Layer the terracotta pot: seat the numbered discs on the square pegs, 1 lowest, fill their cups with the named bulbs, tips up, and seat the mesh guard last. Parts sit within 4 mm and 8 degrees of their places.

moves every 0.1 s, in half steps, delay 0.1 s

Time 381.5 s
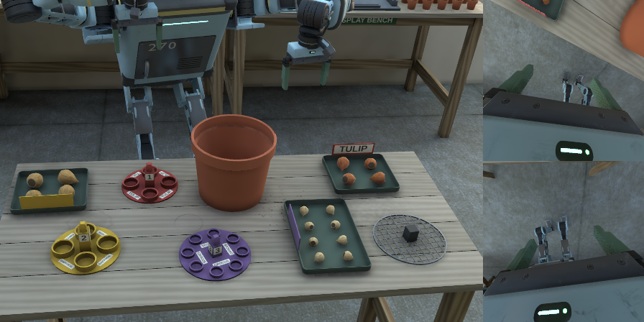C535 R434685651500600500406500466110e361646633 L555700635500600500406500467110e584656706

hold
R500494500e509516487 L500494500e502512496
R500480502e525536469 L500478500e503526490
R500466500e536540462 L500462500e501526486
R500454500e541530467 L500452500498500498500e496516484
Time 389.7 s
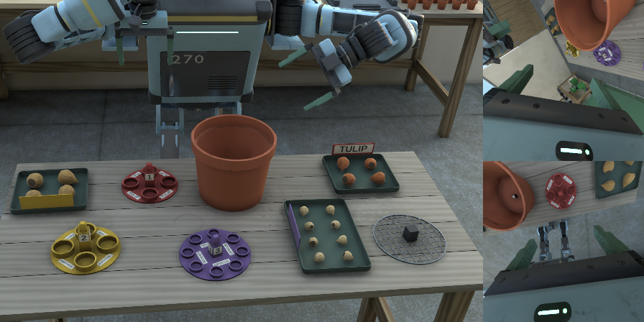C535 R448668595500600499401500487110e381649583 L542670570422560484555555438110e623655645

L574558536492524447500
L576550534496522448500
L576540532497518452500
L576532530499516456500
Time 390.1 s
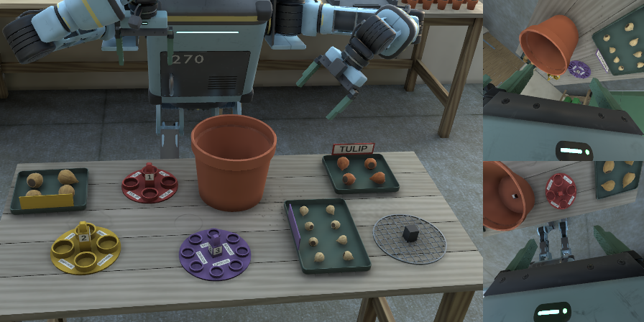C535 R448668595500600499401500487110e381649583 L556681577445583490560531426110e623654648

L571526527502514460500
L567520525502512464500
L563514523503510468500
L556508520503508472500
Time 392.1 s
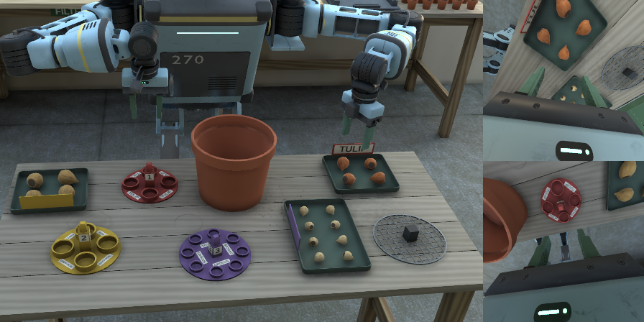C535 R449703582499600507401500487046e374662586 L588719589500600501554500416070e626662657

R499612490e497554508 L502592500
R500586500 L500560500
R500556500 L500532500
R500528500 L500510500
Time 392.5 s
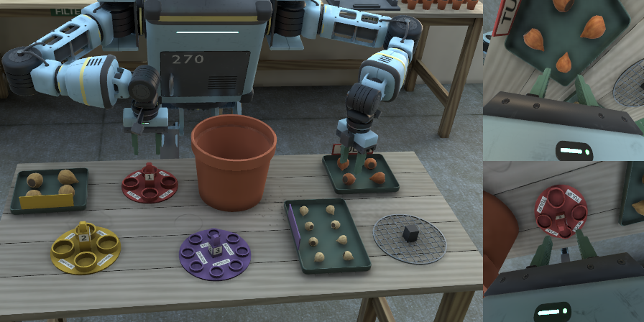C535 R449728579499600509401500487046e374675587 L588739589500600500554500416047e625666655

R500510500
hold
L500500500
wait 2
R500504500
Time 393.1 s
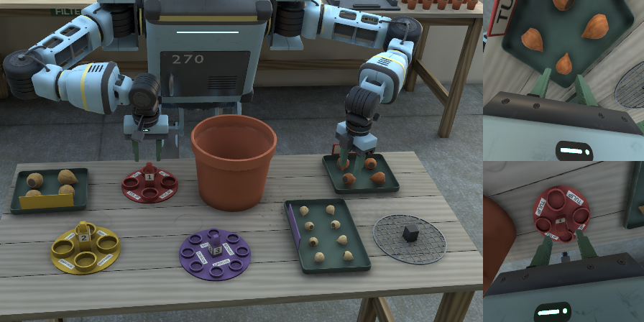C535 R449730579499600509401500487046e374675587 L588740589500600500554500416047e625666655

R502512502
R503528506
R503542506
R502550504
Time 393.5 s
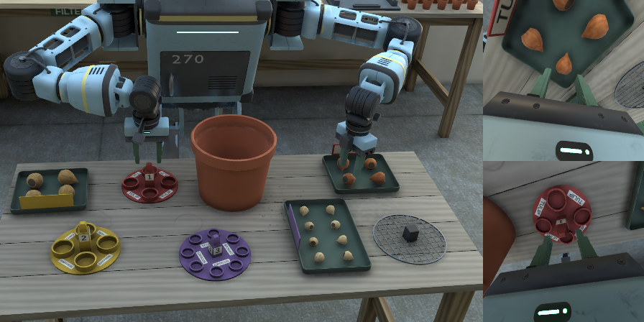C535 R449734580499600509401500487046e374678587 L588740589500600500554500416047e625666655

R502552502
R500540500
R500524500
R500510500
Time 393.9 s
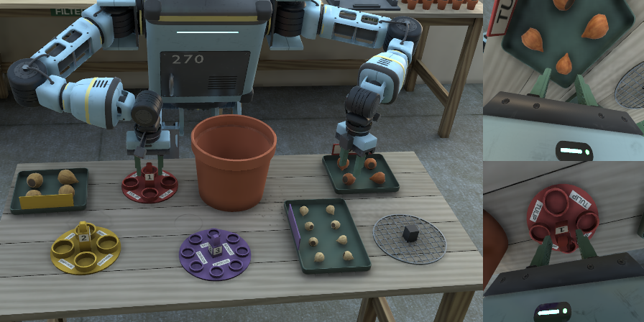C535 R450743580499600509401500487046e375682588 L588740589500600500554500416047e625666655

R500504500500500500470
hold
hold
hold
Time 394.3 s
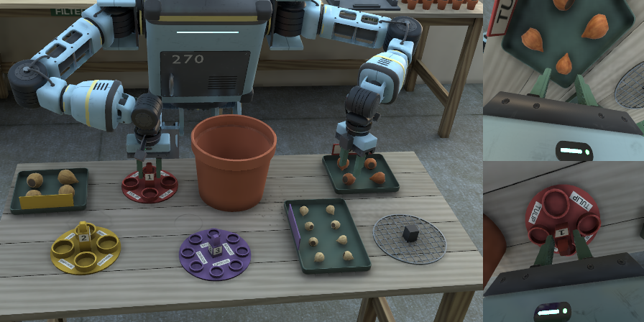C535 R450745580499600509401500487029e375683588 L588740589500600500554500416047e625666655

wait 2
R500498500
R500490500
R500478500
R500450500
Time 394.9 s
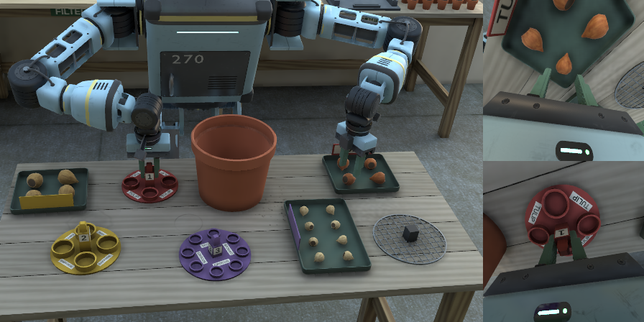C535 R450743580499600509401500487025e375682588 L588740589500600500554500416047e625666655

R500422500
R500396500e499446488
R500382500e501438488
R502376500e503438490
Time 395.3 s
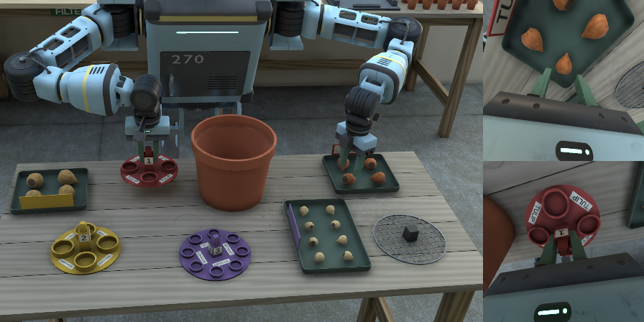C535 R450728580499600509401500487025e374675587 L588740589500600500554500416047e625666655

R502378500e507440491
R508390501e513444489
R520404500e525438485
R550436499e546440477
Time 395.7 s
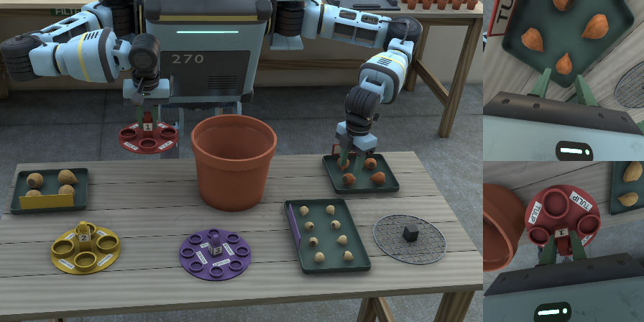C535 R450702580499600509401500487025e376661584 L588740589500600500554500416047e625666655

R580464496500498500500e577460466
R604488495e596478462
R618498495
R622498495
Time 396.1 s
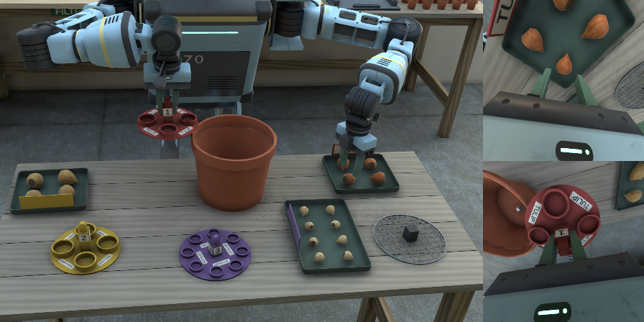C535 R466693579498600509401500486025e391652578 L588740589500600500554500416047e625666655

R622502497
R618500495500498498500
R610504496
R586514497
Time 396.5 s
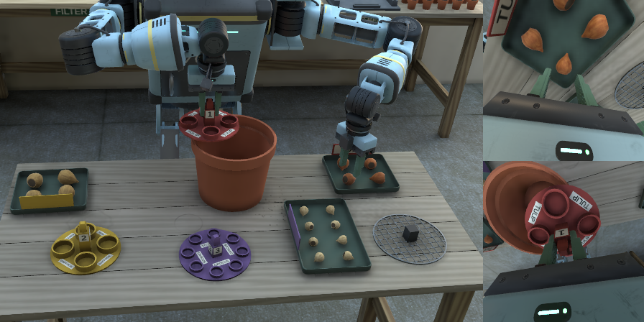C535 R496693578498600510401500485025e423651573 L588740589500600500554500416047e625666655

R556522496
R526518497
R508508497
hold
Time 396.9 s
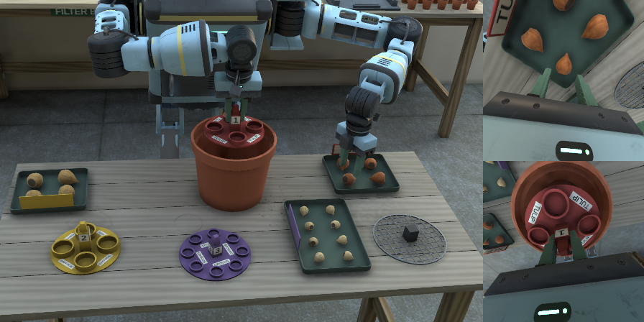C535 R506696578499600509401500485025e431652574 L588740589500600500554500416047e625666655

hold
hold
R498504500
R498510500
R498528500
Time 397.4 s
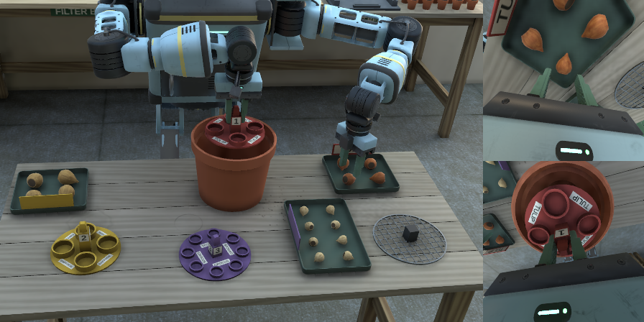C535 R506697577499600509401500485025e430653574 L588740589500600500554500416047e625666655

R498550500500498500500
R498574500e496532496
R500590500
R500598500
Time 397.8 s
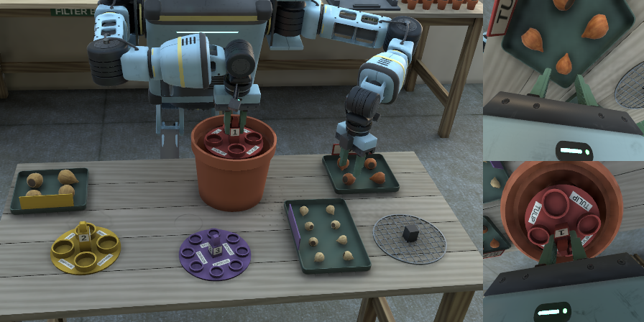C535 R506707577499600509401500484025e430658573 L588740589500600500554500416047e625666655

R500598500
R500590500
R500578500498500500500
R500558500
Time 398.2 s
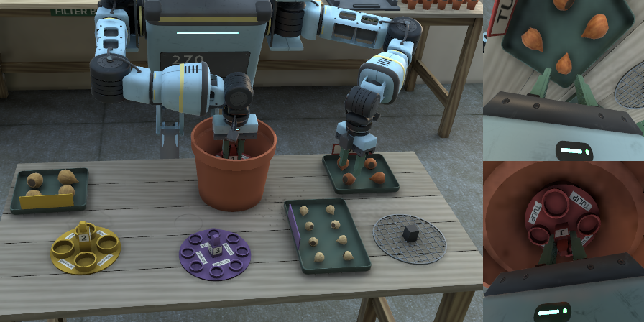C535 R506728577499600509401500484025e430669573 L588740589500600500554500416047e625667655

R500538500
R500528500
R500526500
R500526498
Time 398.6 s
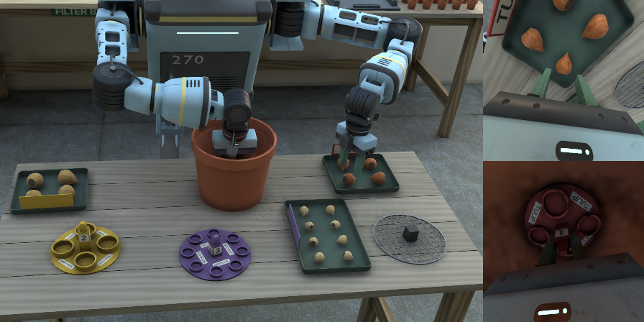C535 R506739578499600509401500484025e430675574 L588740589500600500554500416047e626667655

R500520498
R500512500
R500506500
hold
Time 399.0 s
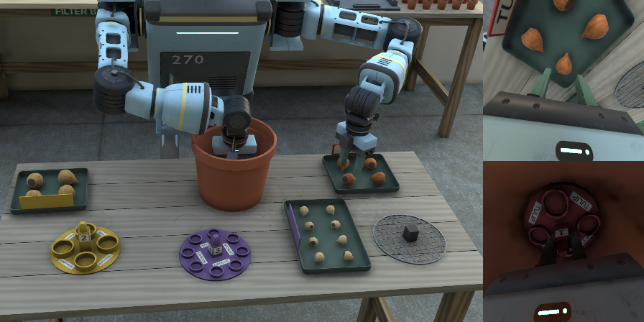C535 R506742578499600509401500484025e431676574 L588740589500600500554500416047e625667655

hold
R500506498500500500515 L502504500
L502510500
R500504500 L502522500
L500534500
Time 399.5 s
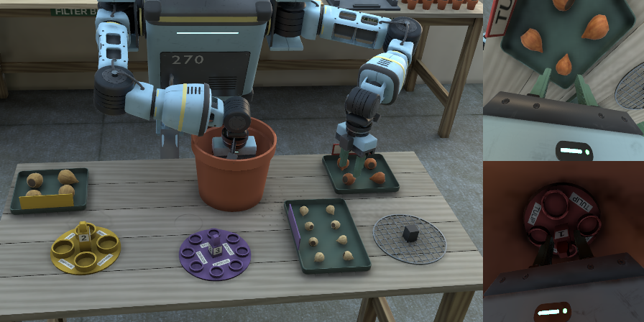C535 R506743577499600509401500484040e431677574 L589742589500600500554500416047e625667655

L500540502
R500498500 L500540500
R500492500 L500528500
R500480500500500500504 L500514500
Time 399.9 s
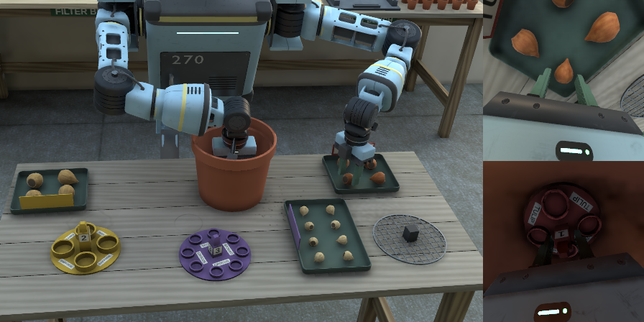C535 R506743578499600509401500484040e430676574 L589750589500600500554500416047e625670653

R500450500
R502420502500502498500 L500500500500500500486
R515396506497502488500 L500500500
R530384513495504474500
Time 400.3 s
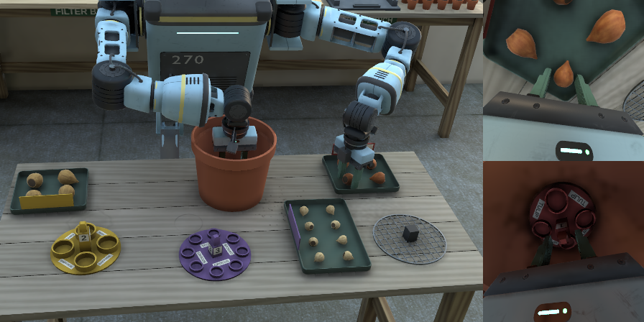C535 R506730578501600508401502485044e429669573 L589751589500600500554500416036e625670653

R550380519494506458500
R565382525492508445500
R573396528491510437500 L500500500500500500497
R577412528491510435500e474506499
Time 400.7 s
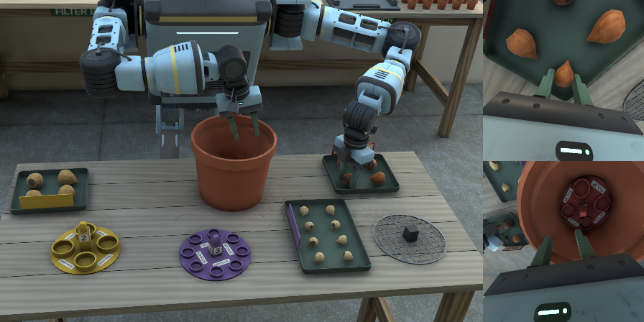C535 R516706582529596503405529488044e424663573 L589751589500600500554500416035e625670653

R575444528493510436500 L500492500
R569474527494508440500 L498480500500496502500
R552492521497506452500 L486452499499484506500
R534498513499504468500 L472422499499468512500
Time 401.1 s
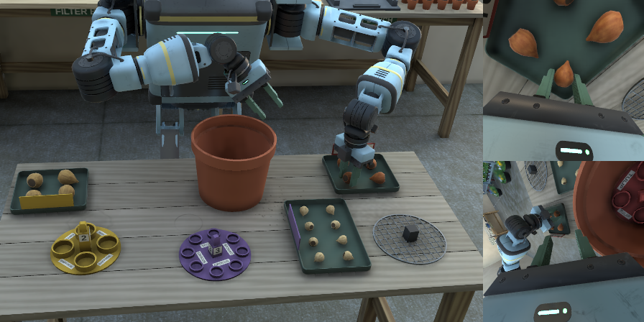C535 R534693589573569494431572491044e421672573 L588748589499600500557501418035e625668654

R515500506 L452396501502444520500
R504502504500500496500 L438382501505426528500
L430378501509418531500
R500502498 L426382502516414533500e502472504
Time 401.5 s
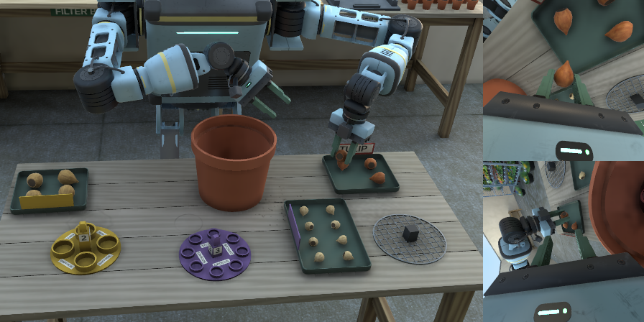C535 R537692590579561493439579492044e421676574 L577724590483598498586514451035e626664658

L426394502522414534500
L426412500526416535500
L426444500530418537500
L428472500534420537500
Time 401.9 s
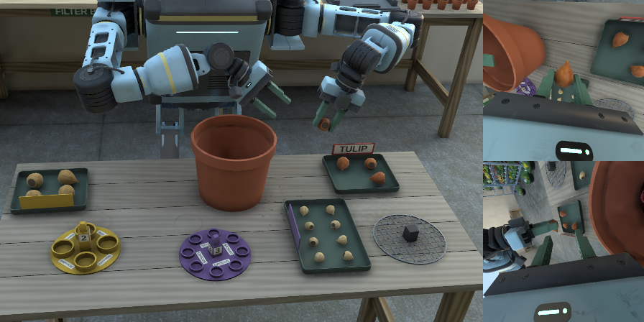C535 R537693590579561493439579492044e421675574 L561703590461592495591540515035e626660657

L430490501540422538500
L434496501544424538500
L450500499548428537500
L468500499550432539500
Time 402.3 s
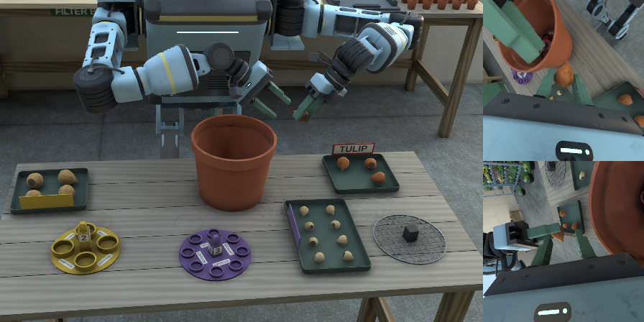C535 R537693590579561493439579492044e421675574 L547701590443582493558547567035e626661656

L484502500555434540500
L496500500556440538500
L500500500550452533500
L502500500539466526500
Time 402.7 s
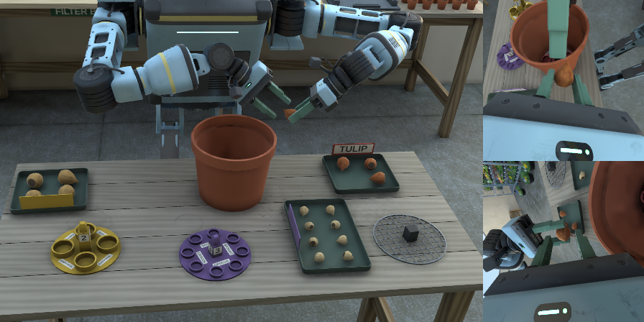C535 R537693590579561493439579492044e421675574 L543701590425566490505521598035e627663661

L502500500524480516500
L500500500511492507500
hold
hold
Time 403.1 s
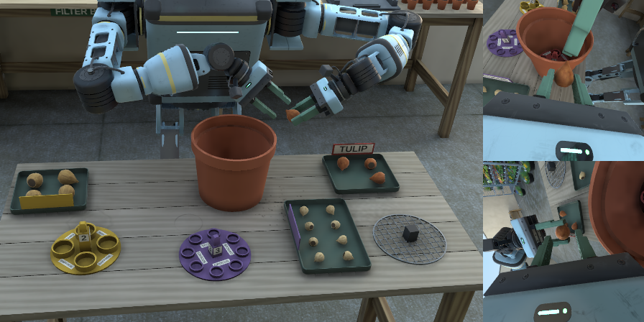C535 R537693590579561493439579492044e421675574 L543701590419558489486500599035e627664663

hold
R504500502
R509504505500498500500
R519510506498496500500
R527518509498496498500
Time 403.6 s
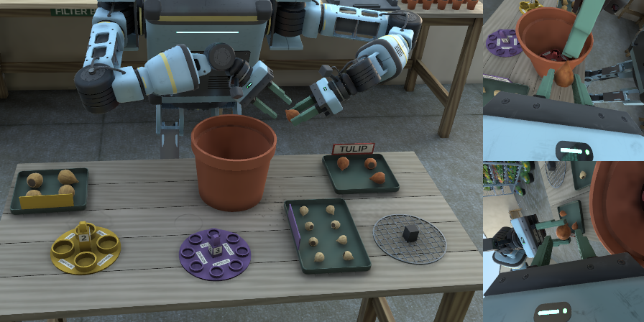C535 R538693591579561494439579491044e423676574 L543701590419558489487500599035e627664663

R531522509
R529522505
R518514502
R508508501
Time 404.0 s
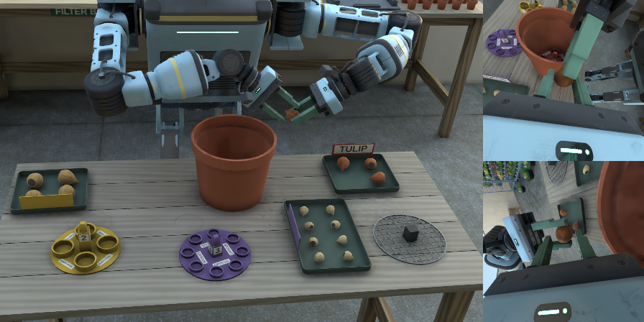C535 R544697592580560495440579490044e427678575 L543701590419558489487500599035e627664663

R504504502
R502502500500500500487
hold
hold
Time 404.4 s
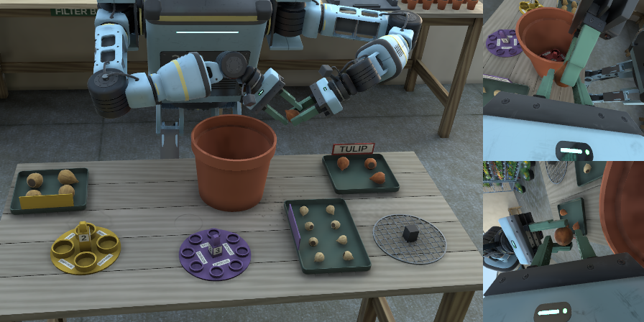C535 R545698592580560495440579490035e428679575 L543701590419558489487500599035e627664663

hold
L500500500500500500512
R500498500500500500497
R500500500500500500497
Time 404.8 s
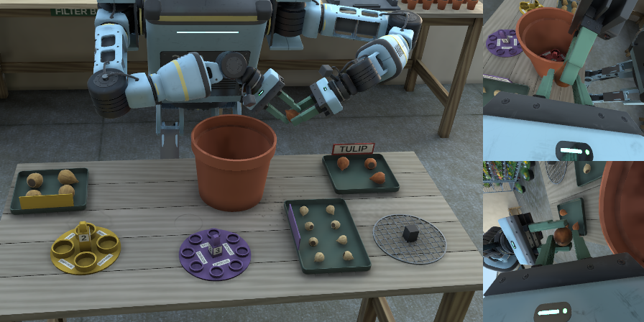C535 R545698592580560495440579490033e428679575 L543701590419558489487500599047e627664663

hold
R498500500 L502500500
R492496499 L510494501
R483492496500500502500 L520486502
R466490484500500504500 L538482500498502496500
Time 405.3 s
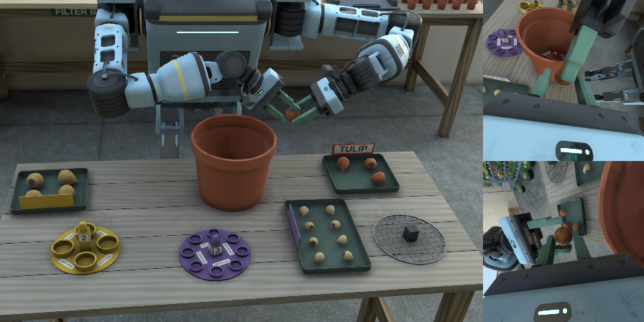C535 R544698592580560495440579490033e427678575 L544700590419558489487500599047e627664664

R451490471499500510500 L556482498491508491500
R437494456495500527500 L563486491478520480500
R430504447493500543500 L567494487465534470500
R427530441492500557500 L569500485456546460500e500488484
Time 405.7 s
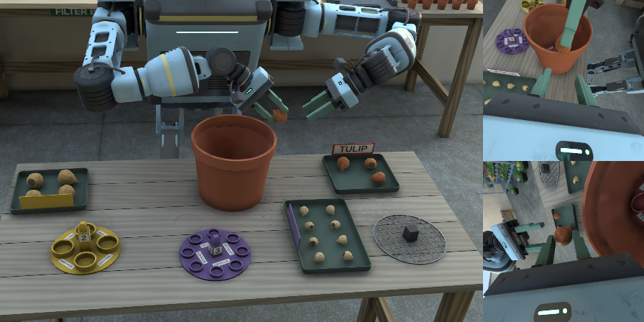C535 R534696586573568493432572488033e420673573 L555697590423563490494509599047e627663667

R427558441491500565500 L571504484453556457500e500486482
R426586444491500567500 L571508490455562455500
R428608445491500565500 L569518505459566452500
R441618454492500557500 L565546529465570453500
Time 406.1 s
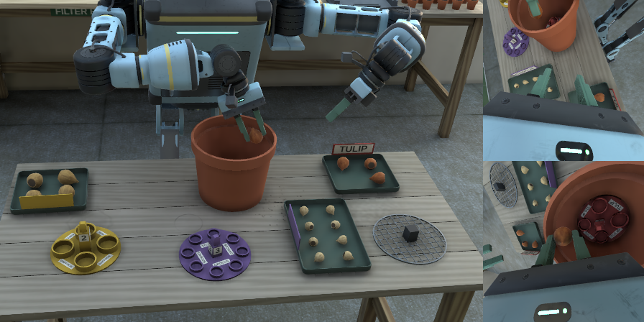C535 R518708573535593487407533485033e422662572 L570697587442581493540536584047e627660664

R456616464493500543500 L562576552471572455500
R476596480497500525500 L556602569477574456500
R489572491 L548616575481578456500
R498542498498500502500 L534618571488578459500
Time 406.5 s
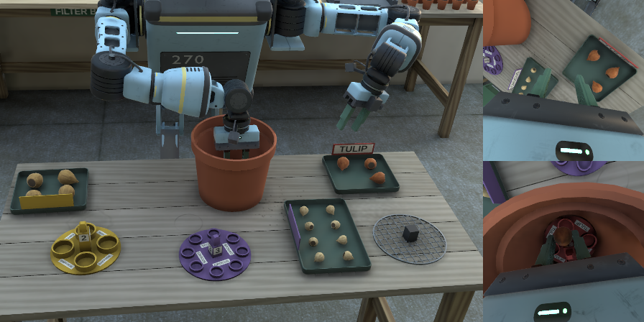C535 R508734565503599483401500484033e430669573 L585716599473596497591526533047e627662674

R500518500 L518610558492572463500
L506586542497558470500
L501558526500540480500
L499530510501520490500
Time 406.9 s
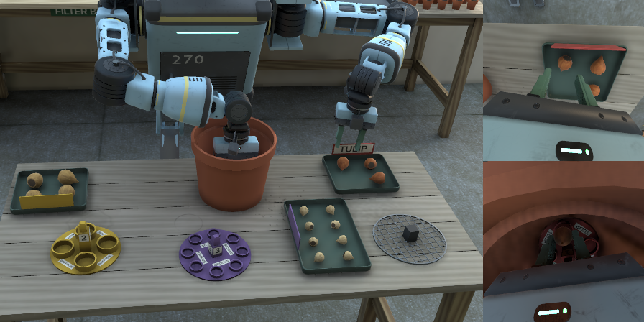C535 R508738565502598483401500484033e431670574 L589736609496600500599504488047e627664676

L498510504
L500502502500500500500
L500500500500500500500
hold
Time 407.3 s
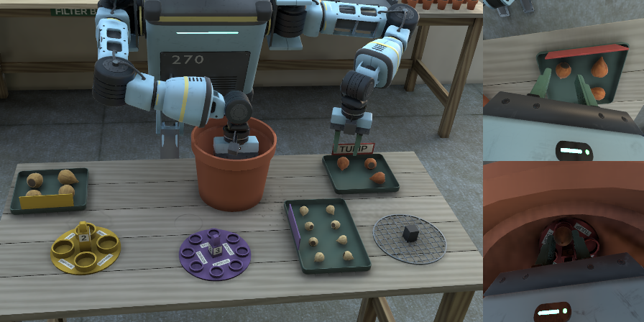C535 R508738565503598483401500484033e431670574 L589740611500600500598500479047e627665675

hold
R498502500 L500504500
R498506500 L500510500
R500516502 L500524500
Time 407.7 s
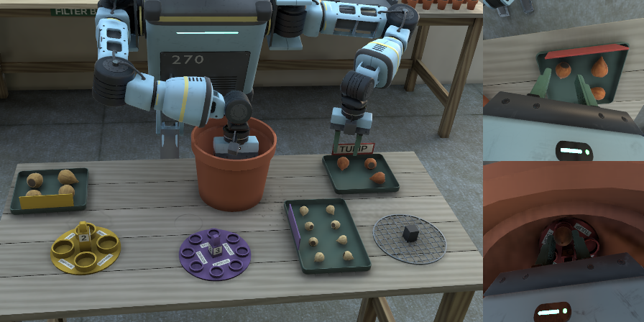C535 R508738565503598483401500484033e431670574 L589740611500600500598500478047e627665675

R500524502498500498500 L500536498
R500528502 L500540498
R500526500 L500540500
R500518500 L500528502
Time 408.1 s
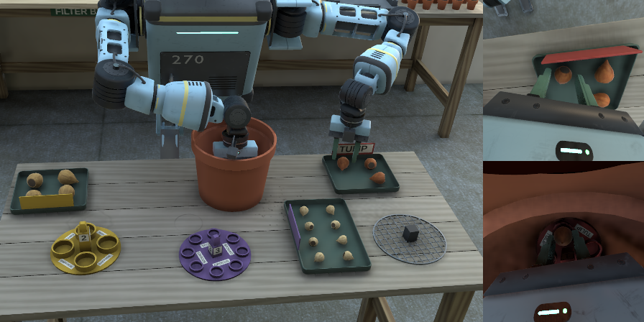C535 R508743565503598482401501484033e431672574 L588747611500600500598500478047e627666673

R500508500 L500514500
hold
R500502500500500500506 L500500500500500500486
hold
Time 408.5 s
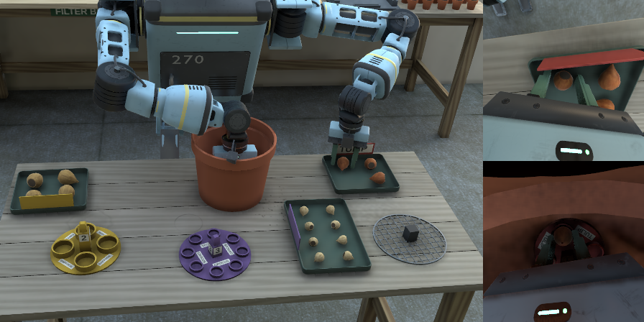C535 R508745565504598482401501484033e431674574 L588751611500600500598500479047e627667672

R500500500
hold
R500498500
R500492500 L500492500500500500497
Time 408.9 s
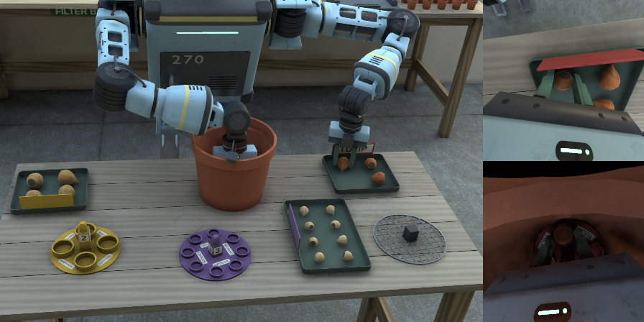C535 R508745565503598482401501484039e431674574 L588751611500600500598500479035e627667672

R500480500 L496480496498502502500
R500452500 L484452484497512510500
R504422504500500498500 L471422469496526519500
R516398514503500488500 L451398451491542531500
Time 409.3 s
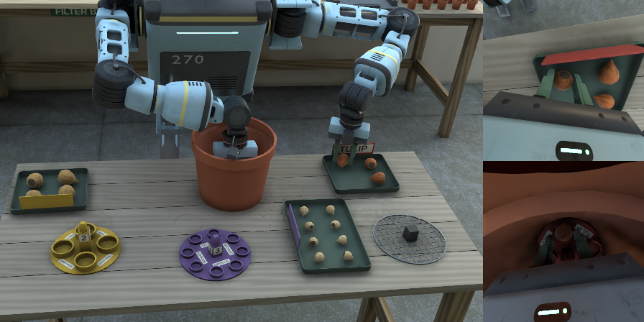C535 R508738565504598481401501484039e430668573 L586743608495600499596505472035e627665673

R529384527503502474500e475448495 L431384437484554542500
R549380543505502457500 L421378434477560545500e500486466
R564380557508500443505 L419380440471562545500e500482464
R573388565509500435500 L417394455465560546500
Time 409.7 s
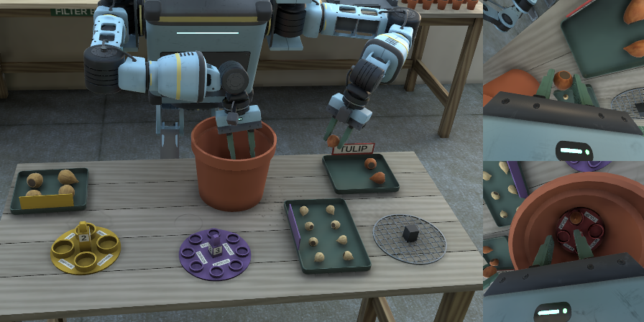C535 R516712573528595484404526485041e423660573 L571718595464593494572524435035e627662666

R575402566511502432500 L413412473459556547500
R573428563511502436500 L412444487455552545500
R564458556510500443500 L417472495452546543500
R546484537508500461500 L432490499459534534500
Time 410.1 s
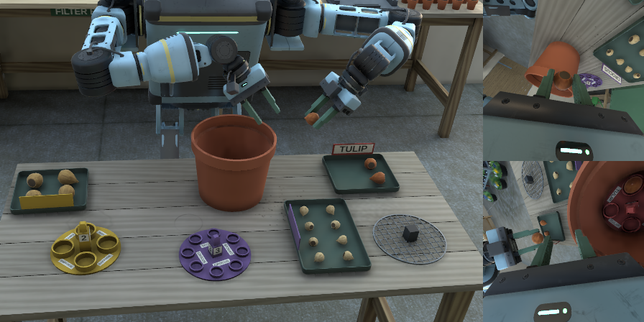C535 R532693587569572491427568490044e421668573 L552701590431572491530516406035e627663664

R526496521506500477500 L450500501468522523500
R511502511 L472502501481512514500
R502502504500500496500 L490502501
L498502500498502502500
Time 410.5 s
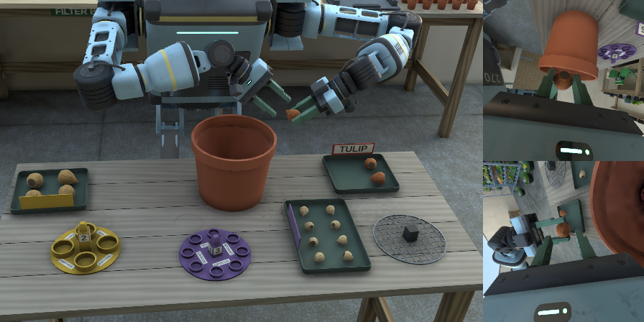C535 R537692591579561493439579492044e421673573 L543701590419558489514500401035e627665663

hold
hold
R500502500
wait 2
R504502500500498500500
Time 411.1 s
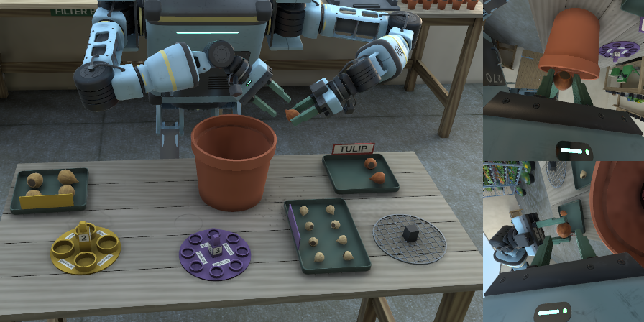C535 R537692591579561493439579492044e421674573 L543701590419558489513500401035e627665663

R508506499500496500500
R516514500500496500500
R525522503500496498500
R531524505
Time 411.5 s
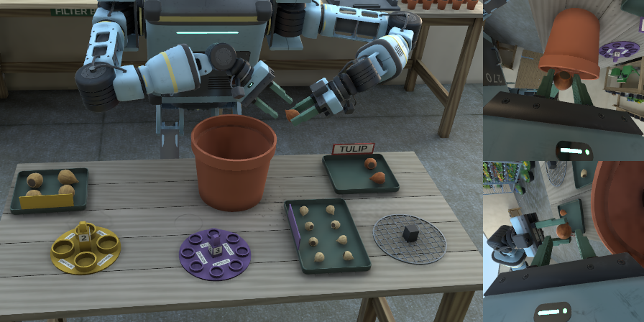C535 R539694591580560495439579490044e423675574 L543701590419558489513500401035e627665663

R528522503
R521516504
R510510501
hold
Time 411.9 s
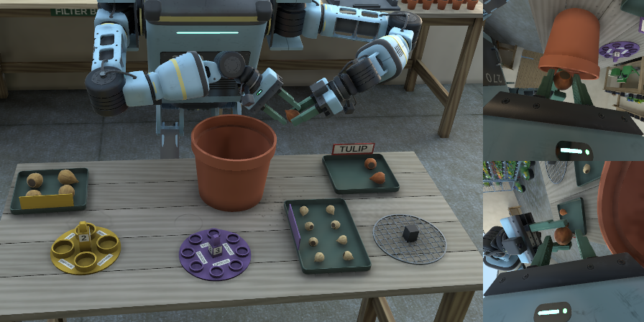C535 R545698592580560495440579490044e428678574 L543701590419558489513500401035e627665663

R500500500500500500486
hold
hold
hold
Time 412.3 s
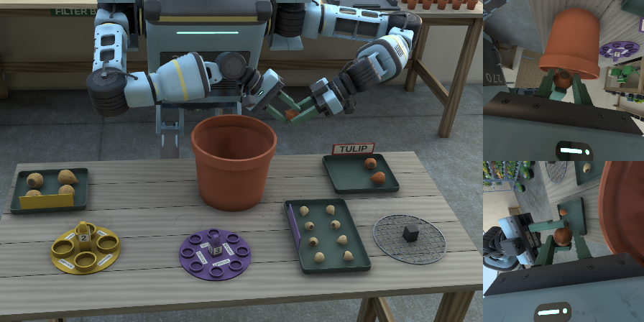C535 R545698592580560495440579490033e428678574 L543701590419558489513500401035e627665663

L500498500500500500512
hold
hold
hold
